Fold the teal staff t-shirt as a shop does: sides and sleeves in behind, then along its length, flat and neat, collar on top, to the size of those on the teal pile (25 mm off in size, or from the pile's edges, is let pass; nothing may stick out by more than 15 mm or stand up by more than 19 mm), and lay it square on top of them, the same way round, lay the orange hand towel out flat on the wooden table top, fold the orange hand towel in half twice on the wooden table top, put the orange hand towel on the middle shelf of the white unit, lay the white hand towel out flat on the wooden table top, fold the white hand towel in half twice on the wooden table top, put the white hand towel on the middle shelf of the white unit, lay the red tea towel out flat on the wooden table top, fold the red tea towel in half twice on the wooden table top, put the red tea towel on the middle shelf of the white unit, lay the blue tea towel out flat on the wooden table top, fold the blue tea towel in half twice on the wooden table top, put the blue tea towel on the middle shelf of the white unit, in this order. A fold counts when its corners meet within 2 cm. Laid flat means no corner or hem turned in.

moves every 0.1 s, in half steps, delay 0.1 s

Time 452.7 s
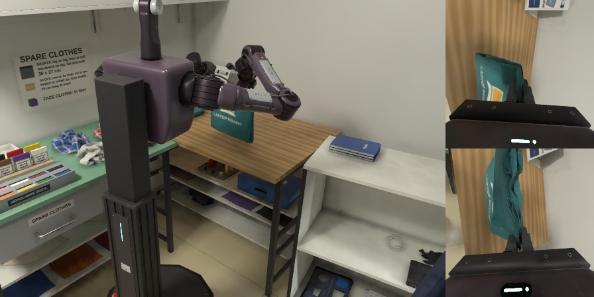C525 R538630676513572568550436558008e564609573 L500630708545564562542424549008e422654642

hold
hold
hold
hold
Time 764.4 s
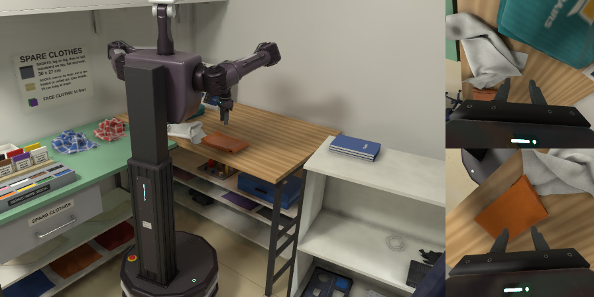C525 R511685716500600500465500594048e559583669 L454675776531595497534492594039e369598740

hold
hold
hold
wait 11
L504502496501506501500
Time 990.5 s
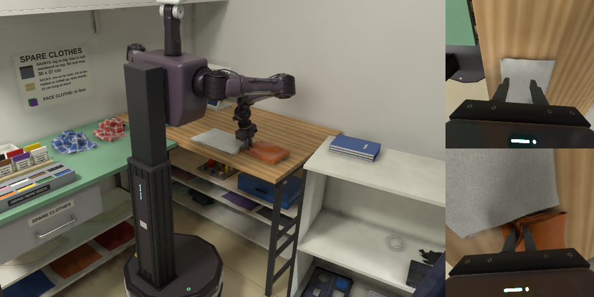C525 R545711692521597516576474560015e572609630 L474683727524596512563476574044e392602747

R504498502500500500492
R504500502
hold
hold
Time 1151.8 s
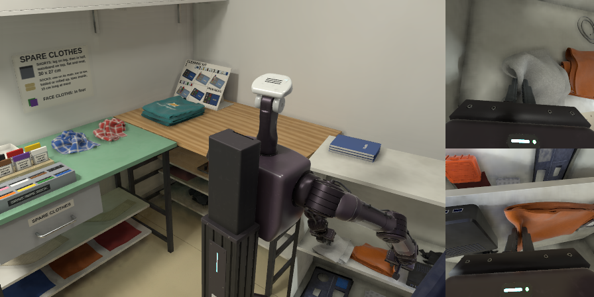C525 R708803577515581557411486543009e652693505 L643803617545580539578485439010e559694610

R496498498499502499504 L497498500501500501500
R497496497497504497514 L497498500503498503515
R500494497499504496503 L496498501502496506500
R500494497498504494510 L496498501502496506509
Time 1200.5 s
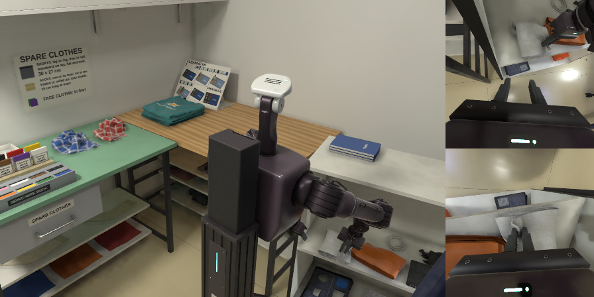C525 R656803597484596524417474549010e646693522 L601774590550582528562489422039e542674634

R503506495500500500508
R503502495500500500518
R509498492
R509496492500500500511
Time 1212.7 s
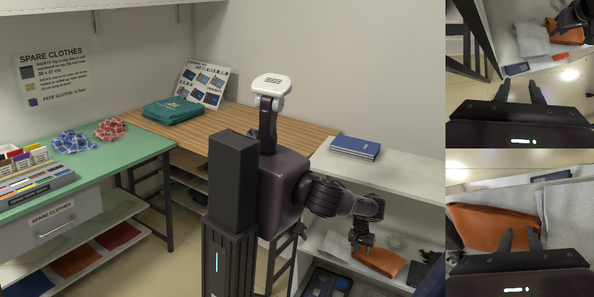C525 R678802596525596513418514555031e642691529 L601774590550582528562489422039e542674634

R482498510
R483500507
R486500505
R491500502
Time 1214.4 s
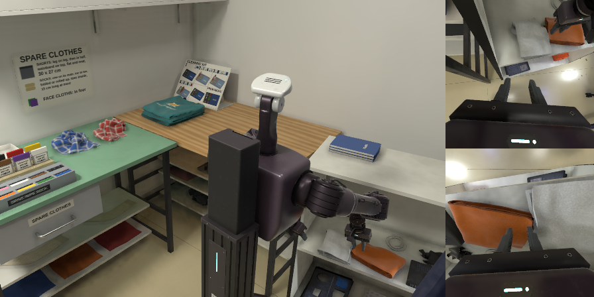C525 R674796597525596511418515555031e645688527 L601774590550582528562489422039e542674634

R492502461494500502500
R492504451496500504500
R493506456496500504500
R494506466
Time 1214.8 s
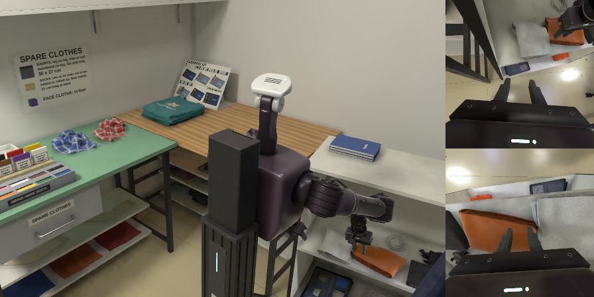C525 R673797589523597508418515555031e649687521 L601774590550582528562489422039e542674634

R494504481499500501500
hold
hold
R495506494499500501500
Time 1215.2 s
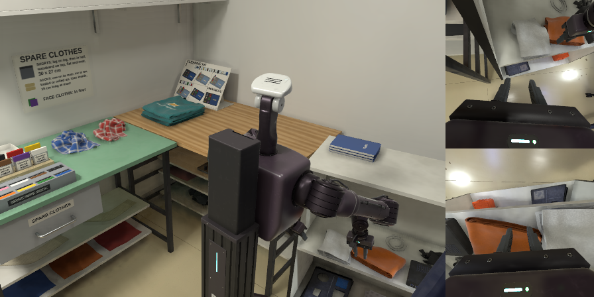C525 R673798586522597507418515555031e650687520 L602774590550582528562489422039e542674634

R492512491497500503500
R489520488497500505500
R491524490497500505500
R493526493
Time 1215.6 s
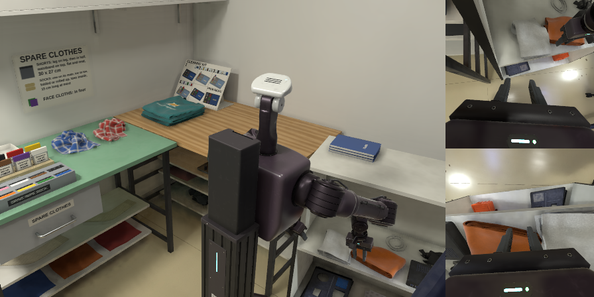C525 R671803584518598505417513554031e648690521 L602774590550582528562489422039e542674634

R496524498
R497518500
R496512501
R484506506
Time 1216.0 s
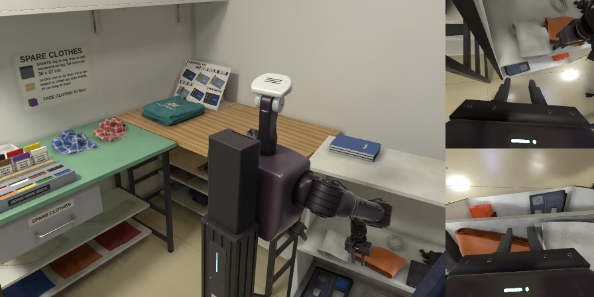C525 R671807584518598505417513555031e645692523 L601774590550582528562489422039e542674634

R475500511
R475498514
R478498511
R486498505
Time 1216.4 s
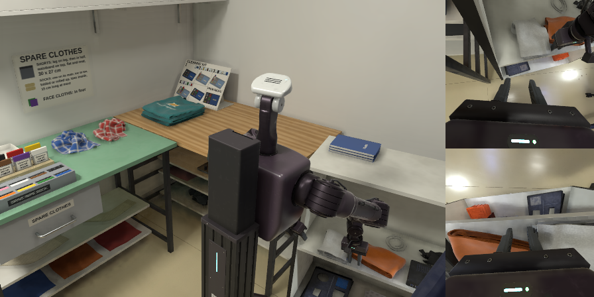C525 R666808586518598505417513554031e644693525 L601774590550582528562489422039e542674634

hold
R500496497
R504496496
R507494493
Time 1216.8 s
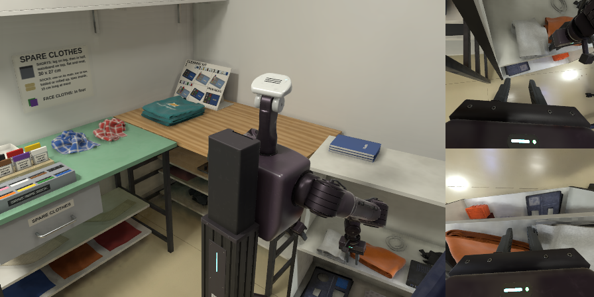C525 R665808586518598505417513554031e644693524 L601774590550582528562489422039e542674634

R509490492
R512486492
R515484492
R516478494
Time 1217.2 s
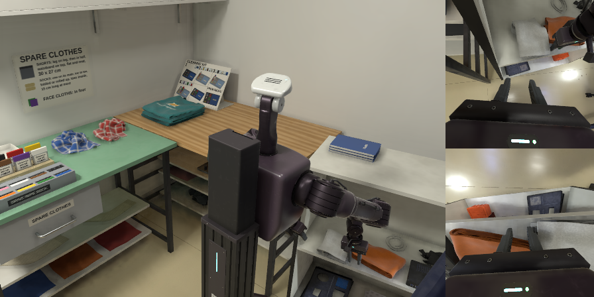C525 R668805585518598505417513554031e646691522 L601774590550582528562489422039e542674634

R517474498
R520468498
R521464500
R524460503
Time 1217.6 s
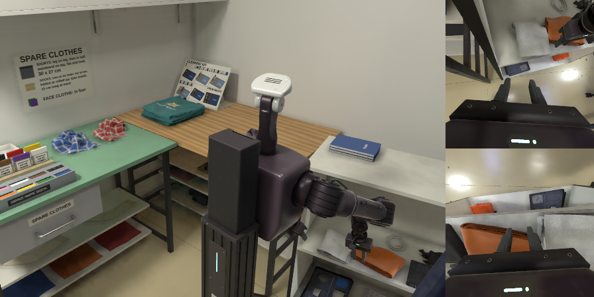C525 R673799585518598505417513554031e649688521 L602774590550582528562489422039e542674634

R525460502
R521462503
R513472502
R506484500
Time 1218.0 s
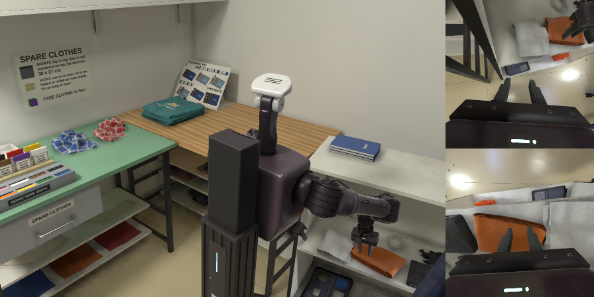C525 R677792585518598505417513554031e651684520 L602774590550582528562489422039e542674634

hold
hold
B499500500
B493501501
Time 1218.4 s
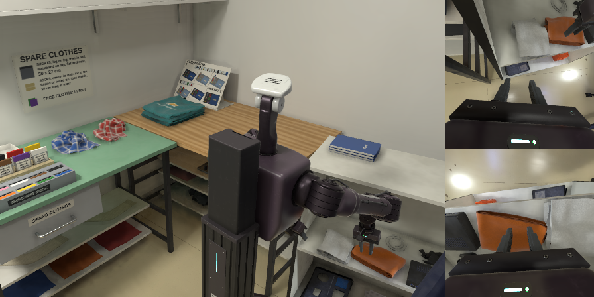C525 R677791585518598505417513554031e651684520 L601774590550582528562489422039e542674634

B481504504
B468506506
B456508508
B448510510
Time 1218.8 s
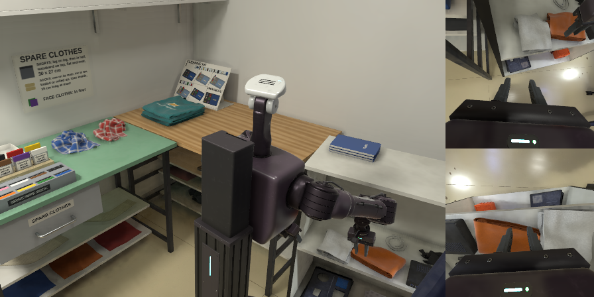C525 R666791580518598505416513553031e641683514 L590774584549582528563489423039e530674627

B442511511
B440511512
B441510512
B445510511
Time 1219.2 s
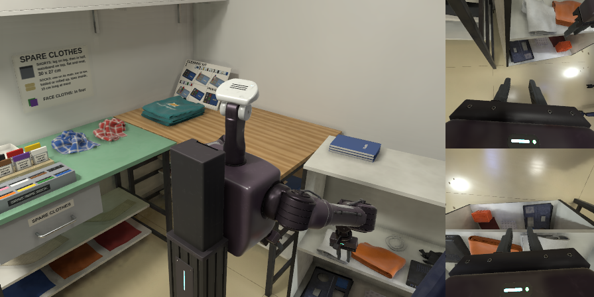C525 R642791569518598506414513550031e619684502 L566774570548582530566489426039e504674611

B452509509
B462507507
B473505505
B487502503
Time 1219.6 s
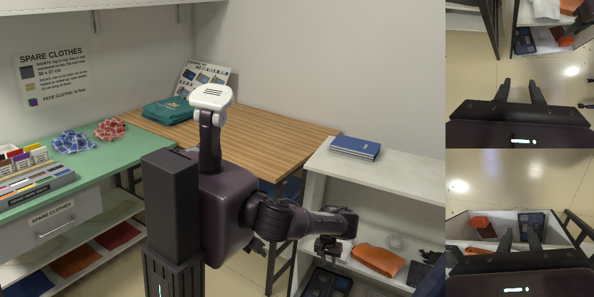C525 R626791561518598506413513548031e605684494 L550774560548582531568489427039e488674600

hold
hold
hold
hold
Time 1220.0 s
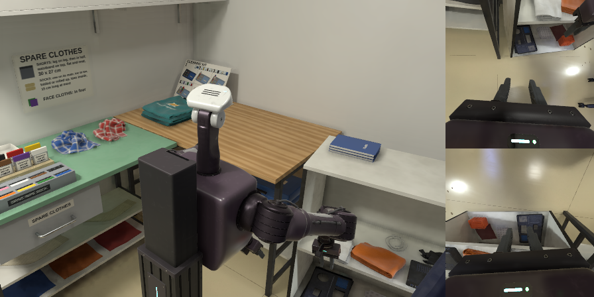C525 R626791562518598506413513548031e604684494 L550774560547582531568489427039e487674599

hold
hold
hold
hold
hold
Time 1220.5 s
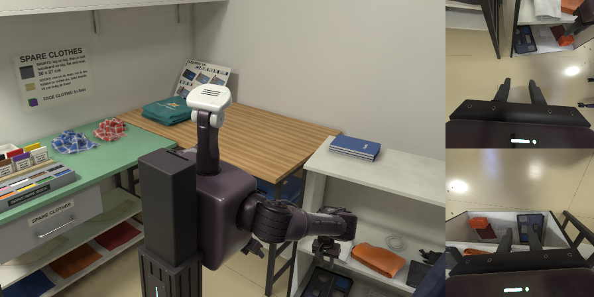C525 R626791561518598506413513548031e605684494 L549774560547582531568489427039e487674599

R499496499
R499492499 L499494499
R499486499e497490505 L499486499e500486500
R499476499e495480507 L499476499e501474499
R499468499e495472507 L499468499e501466499
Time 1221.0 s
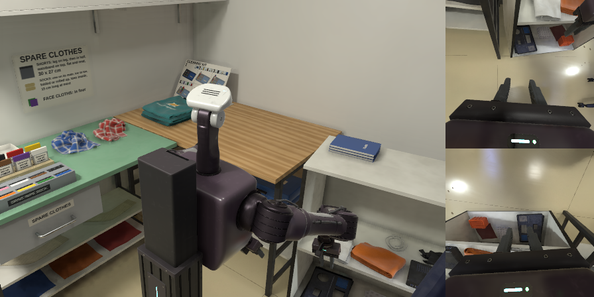C525 R626789561518598506413513548031e605681494 L549772560547582531568489427039e487671599

R499462499e495466507 L499464499e500462500
R497456500e497460505 L500456500e500456500
R497448500e500456503 L499448501e499454501
R499446499e501456501 L499448499e497458503
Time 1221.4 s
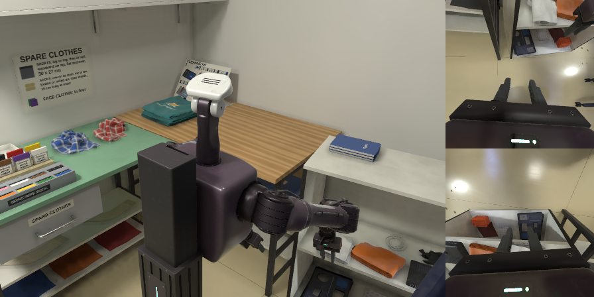C525 R626779561518598506413513548031e605672493 L549761560547582531568489427039e487662600

R499452499e498460504 L499454499e499460501
R497460500e495464507 L499460499e500460500
R497460500e495464507 L499460499e500460500
R499460499e495464507 L499462499e500460500
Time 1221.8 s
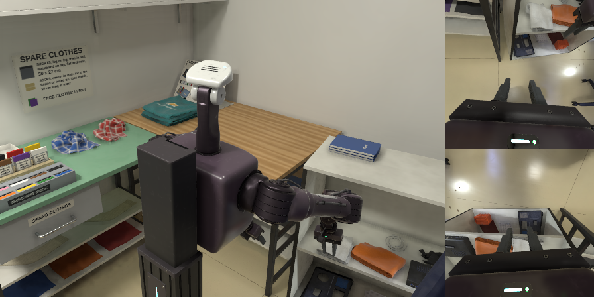C525 R626770561518598506413513548031e605663493 L550753560547582531568489427039e486653600

R499458499e495462507 L499460499e501458499
R499456499e497460505 L499456499e500456500
R497454500e497460505 L499454499e500456500
R499456499e497460505 L497458500e500456500
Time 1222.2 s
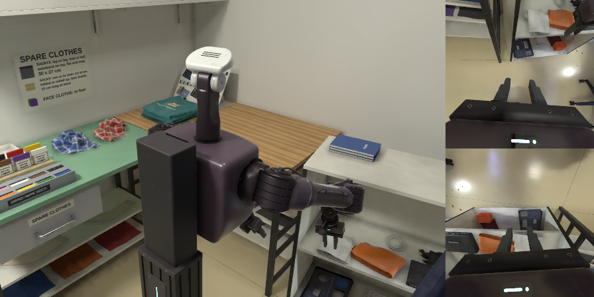C525 R626760561518598506413513548031e605653493 L550743560547582531568489427039e486644600

R499456499e497460505 L497458500e500456500
R499458499e495462507 L499458499e501458499
R497456500e495462507 L499456499e500456500
R497454500e497460505 L499454499e500456500
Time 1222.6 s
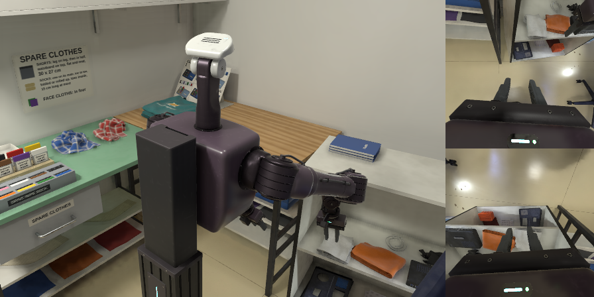C525 R626752561518598506413513548031e605644493 L549735560547582531568489427039e486635600

R499458499e497460505 L500458500e500458500
R499462499e495464507 L499462499e501458499
R499458499e495462507 L497460500e501458499
R496456498e497460505 L499458499e500458500
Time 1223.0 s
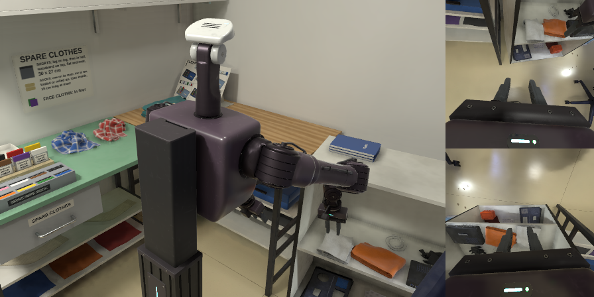C525 R626742561518598506413513548031e605635493 L549725560547582531568489427039e487626600

R499456499e497462505 L499458499e500458500
R499460499e495464507 L499460499e500458500
R499458499e495462507 L499458499e500456500
R497454500e495458507 L497456500e500454500
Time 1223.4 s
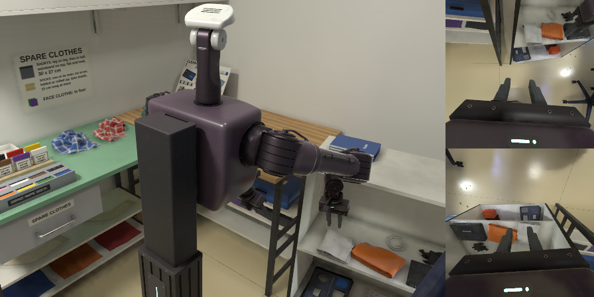C525 R626734561518598506413513548031e605626493 L550717560547582531568489427039e486617600

R496452498e497458505 L497454500e500454500
R496454498e497460505 L499454499e500456500
R499458499e495462507 L499458499e501456499
R499464499e492464509 L499464499e504456499
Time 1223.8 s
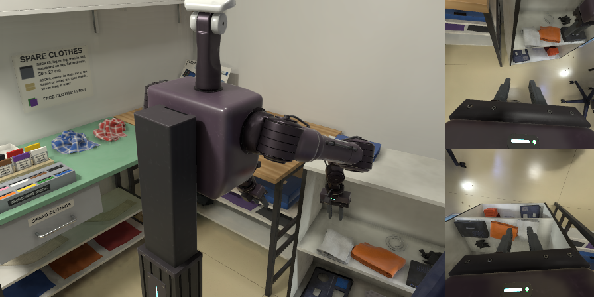C525 R626723561518598506413513548031e605617493 L549706560547582531568489427039e486607600

R499472499e491468511 L499472499e506460498
R499480499e492478509 L497480500e504472499
R497486497e497488505 L497488500
Re497500505
